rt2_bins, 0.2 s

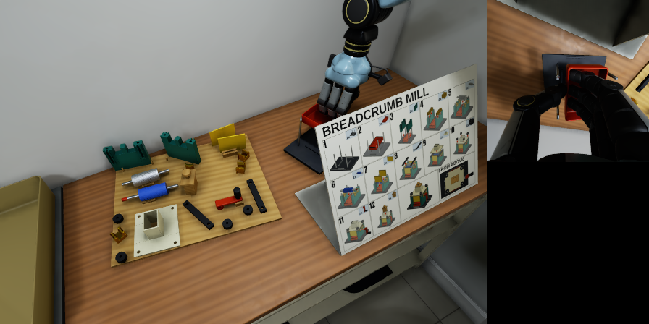R 687 -189 128, -4 11 -99, -25 96 12, 0, tips 0 -12 175, 30 8 177, 0 8 177, -30 8 177. Base. Camera 220 311 653, 62 -25 -74, -45 -89 -8

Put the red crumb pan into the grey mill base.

0 128 128 101 122 128 128 255 128 128 128 128 128 128 128 128 128 128 128 128 128 128 128
